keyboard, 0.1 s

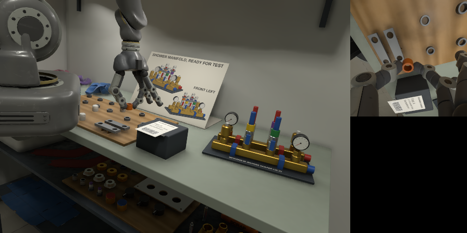R -133 224 817, 5 100 -4, 80 -2 60, 18, tips 0 -23 175, 30 99 175, 0 18 178, -30 106 172. Camera 330, 3 30 95, 99 -12 0

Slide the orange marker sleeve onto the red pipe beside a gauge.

> d23 r7 s3 x15
